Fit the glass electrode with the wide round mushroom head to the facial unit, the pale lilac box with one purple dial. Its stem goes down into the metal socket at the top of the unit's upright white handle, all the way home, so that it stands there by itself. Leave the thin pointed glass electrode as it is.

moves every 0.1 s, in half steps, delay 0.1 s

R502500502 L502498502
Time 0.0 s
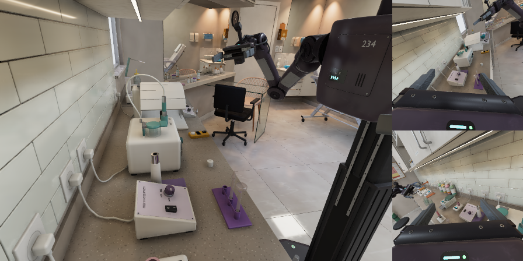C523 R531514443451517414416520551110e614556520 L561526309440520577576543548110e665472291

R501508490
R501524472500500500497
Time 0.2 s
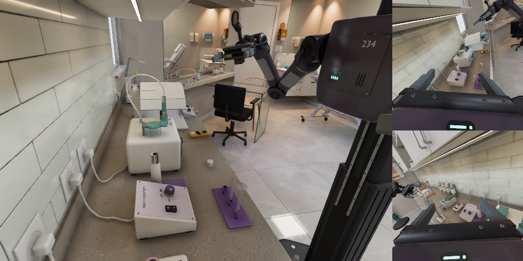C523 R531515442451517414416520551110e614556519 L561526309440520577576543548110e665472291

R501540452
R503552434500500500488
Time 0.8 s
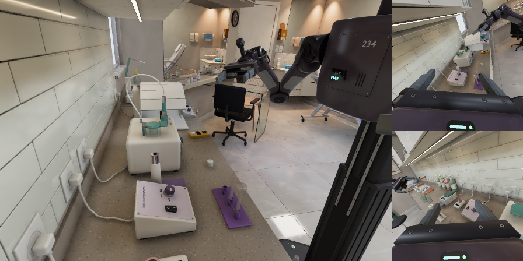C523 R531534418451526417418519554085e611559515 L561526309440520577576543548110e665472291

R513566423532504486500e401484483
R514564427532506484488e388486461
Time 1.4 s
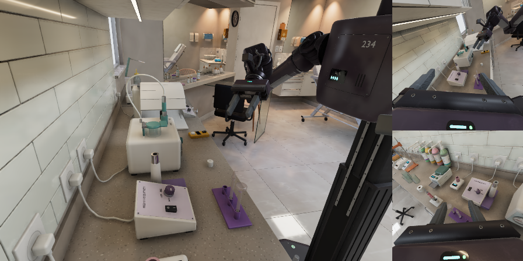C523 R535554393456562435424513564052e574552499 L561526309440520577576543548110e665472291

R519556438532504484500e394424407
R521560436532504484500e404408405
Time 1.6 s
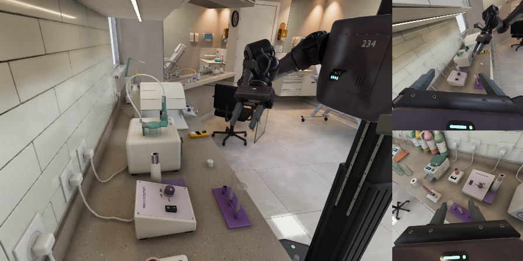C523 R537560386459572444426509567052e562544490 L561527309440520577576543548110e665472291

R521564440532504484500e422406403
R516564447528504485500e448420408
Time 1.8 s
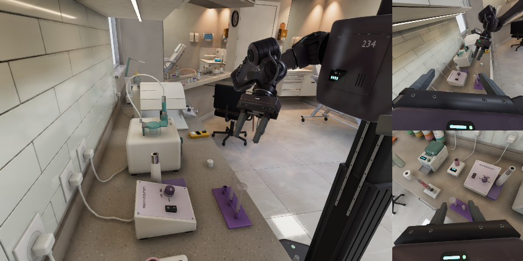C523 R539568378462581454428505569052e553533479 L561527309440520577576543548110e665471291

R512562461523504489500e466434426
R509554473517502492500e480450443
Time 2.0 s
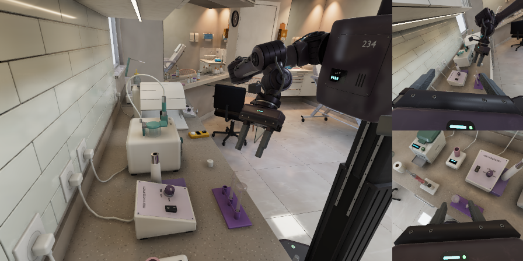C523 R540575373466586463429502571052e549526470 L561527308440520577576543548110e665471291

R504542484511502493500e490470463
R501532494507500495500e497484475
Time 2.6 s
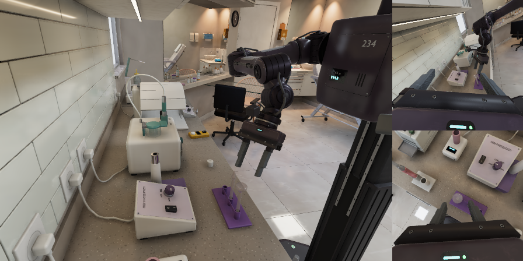C523 R539584370468590469430500571052e547520464 L561527309440520577576543548110e665471291

hold
hold
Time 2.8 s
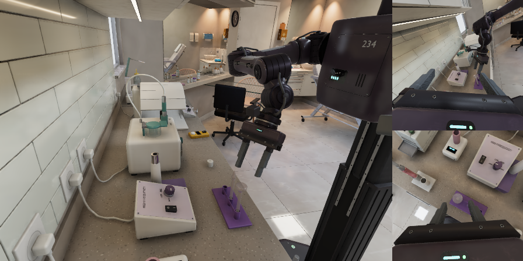C523 R539583370468590469430500571052e547519464 L561527309440520577576543548110e665471291

hold
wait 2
R504498504
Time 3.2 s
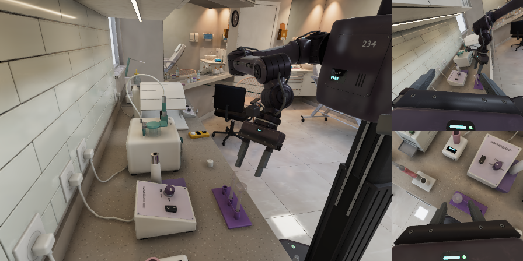C523 R539583370468590469430500571052e547520464 L561526309440520577576543548110e665471291

hold
hold
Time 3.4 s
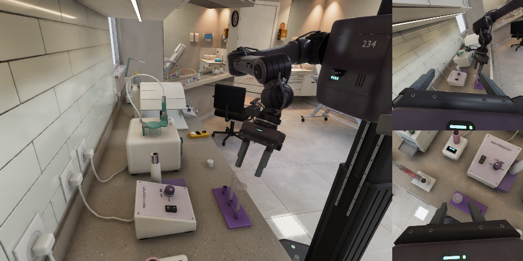C523 R540583371468590469430500571052e547520465 L561526309440520577576543548110e665471291

R502502502
R496520496e498498496
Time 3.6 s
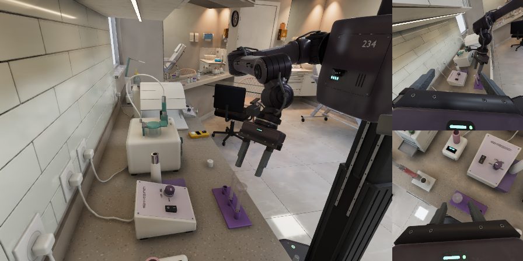C523 R540583371468590469430500571052e547520465 L561526309440520577576543548110e665471291

R491542489
R484556484
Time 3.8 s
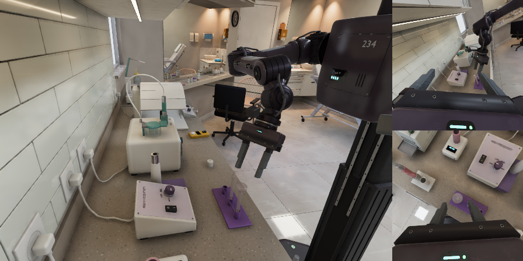C523 R539587370468590469430500571052e547520464 L561526309440520577576543548110e665471291

R482562484
R483552486
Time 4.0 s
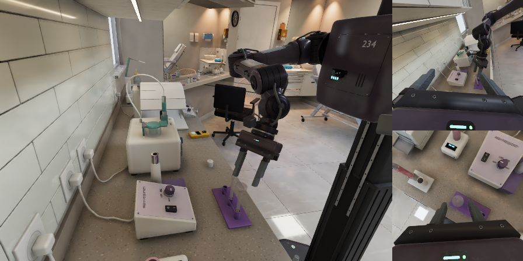C523 R537593367468590469430500571052e548523462 L561527309440520577576543548110e665471291

R489536491
R494518495
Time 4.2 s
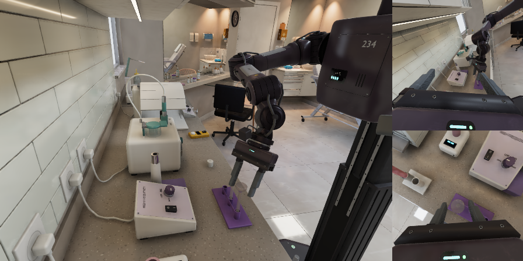C523 R535599366468590469430500571052e549525461 L561527308440520577576543548110e665471291

hold
hold
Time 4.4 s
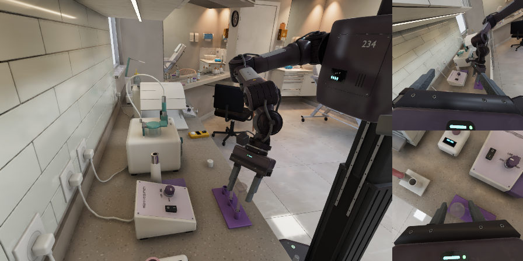C523 R534601365468590469430500571052e549525461 L561526309440520577576543548110e665471291

R502496504498500500497
hold
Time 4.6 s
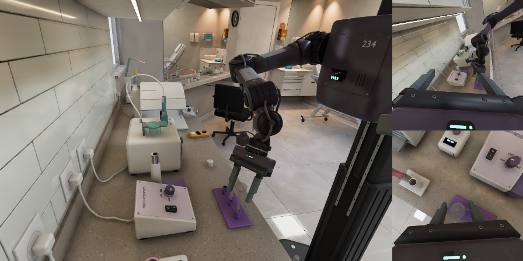C523 R534601365468590469430500571052e549525461 L561526309440520577576543548110e665471291

R502498502500500500500
hold
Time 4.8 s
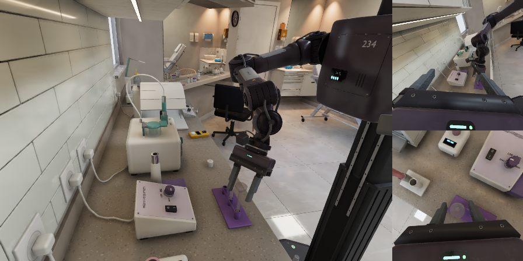C523 R534600365468590469430500571050e549525461 L561526309440520577576543548110e665471291

R502498502500500500497
hold
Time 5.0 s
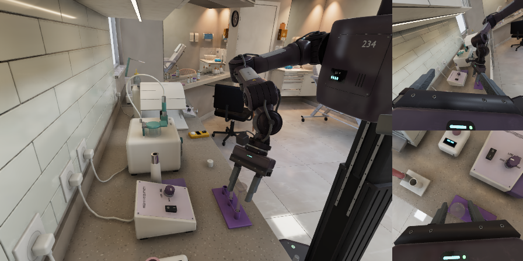C523 R534600365468590469430500571045e549525461 L561526309440520577576543548110e665471291

R502498502500500500497
hold
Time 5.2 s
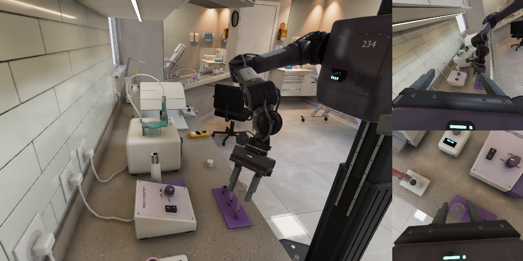C523 R534600365469590469430500571042e549525461 L561527309440520577576543548110e665471291

R502498502500500500497
hold
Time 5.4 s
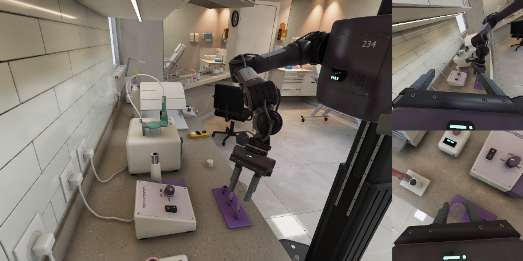C523 R534600365469590469430500571039e549525461 L561526309440520577576543548110e665471291

R502498502500500500497
hold
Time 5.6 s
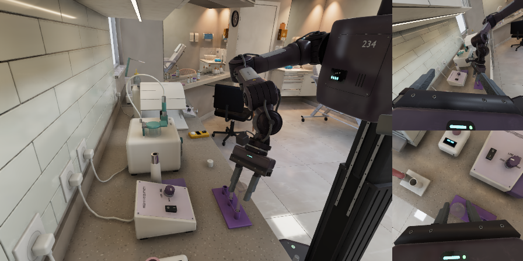C523 R534600365469590469430500571036e549525461 L561526309440520577576543548110e665471291

R502498502500500500497
hold
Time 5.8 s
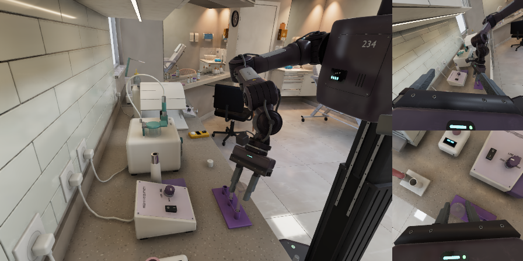C523 R534600365469590469430500571033e549525461 L561526309440520577576543548110e665471291

R502500504500500502497
hold
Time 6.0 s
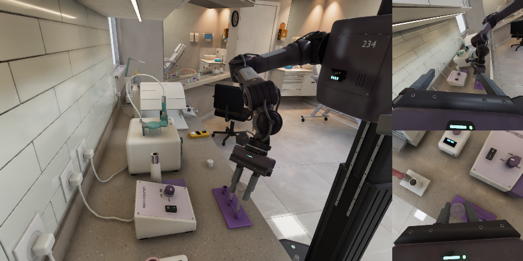C523 R534600365469590469430500571032e549525461 L561526309440520577576543548110e665471291

R502500504500500500497
hold
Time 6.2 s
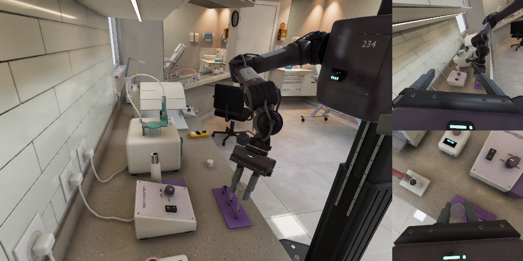C523 R534600365468590469430500571032e549525461 L561526309440520577576543548110e665471291

R502500502500500500497
hold
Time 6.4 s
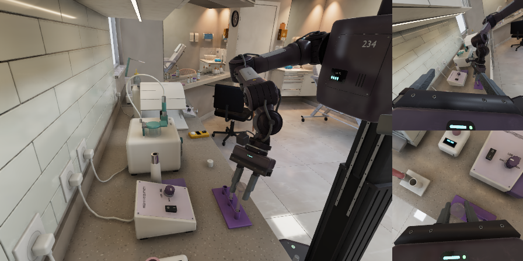C523 R534600365468590469430500571032e549525461 L561526309440520577576543548110e665471291

R502500502500500500497
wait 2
R502478502
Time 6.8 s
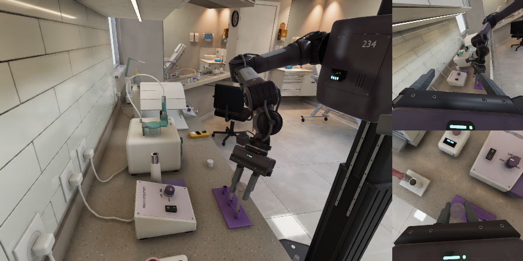C523 R534600365468590469430500571032e549525461 L561526309440520577576543548110e665471291

R502452502
R498428504
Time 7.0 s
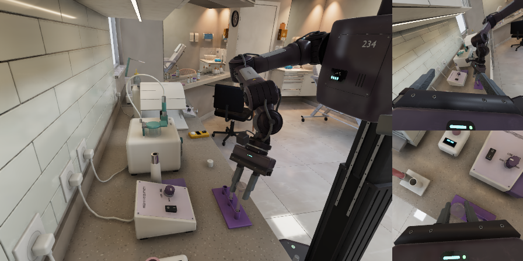C523 R534597365468590469430500571032e548523461 L561527309440520577576543548110e665471291

R491414509
R474410517500504500500e487440509
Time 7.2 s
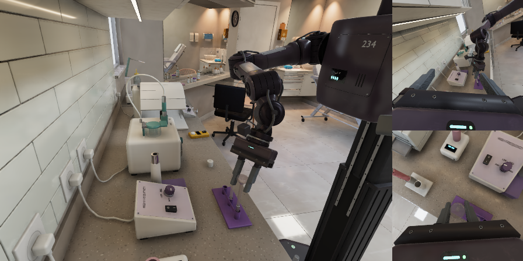C523 R534589366468590469430500571032e547519461 L561527309440520577576543548110e665471291

R455414527500506500500e488416513
R440424535500508500500e491420523
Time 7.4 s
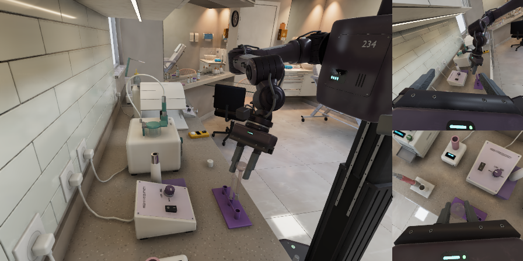C523 R530579368468589469431500572032e546510463 L561526309440520577576543548110e665471291

R429436540500510500500e497444524 Le496506496
R422450546500512498500e500456522
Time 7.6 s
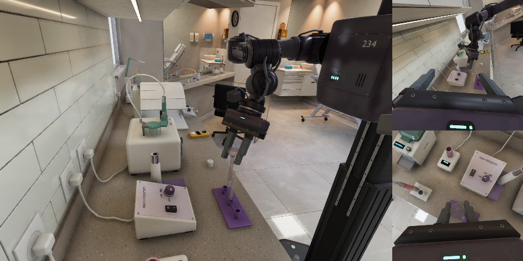C523 R522571372467589470434500575032e546503467 L561526309440520577576543548110e665471291

R418458547500514498500e502454518
R414466549500514500500
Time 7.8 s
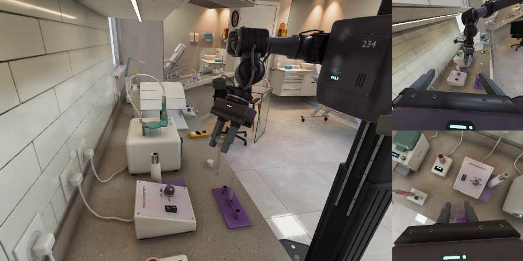C523 R513566377466590472437500578032e546498470 L561526309440520577576543548110e665471291

R412472550500512502500
R412480552500512502500
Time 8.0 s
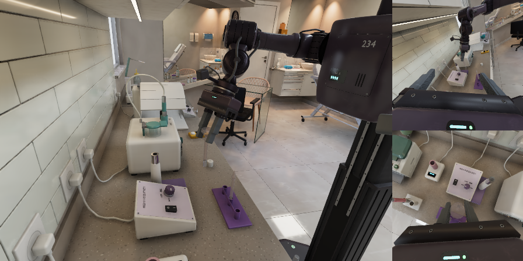C523 R504563382465590474441500581032e546496472 L561526309440520577576543548110e665471291

R412484550500512500500
R416490547500510500500
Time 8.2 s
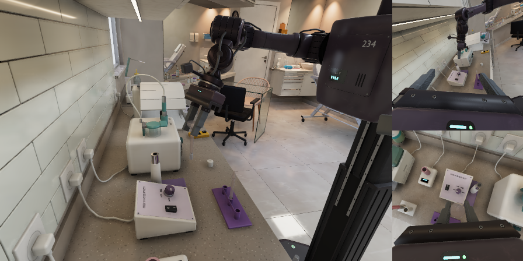C523 R494561387463590476445500584032e546496473 L561526309440520577576543548110e665471291

R425492542500508500500
R444496536 L504498502
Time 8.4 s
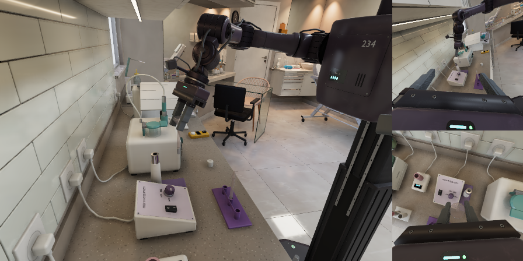C523 R484560392463590477448500585032e546496472 L561526309440520577576543548110e665471291

R461498526
R480498514
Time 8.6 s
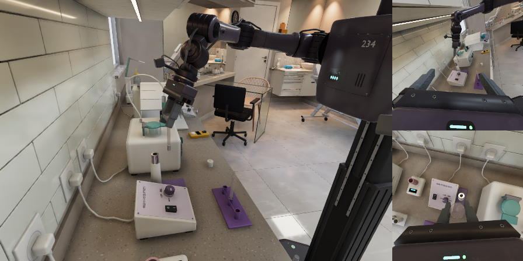C523 R478560396463590478449500586032e546495472 L561527309440520577576543548110e665471291

R497498506500500502500
hold
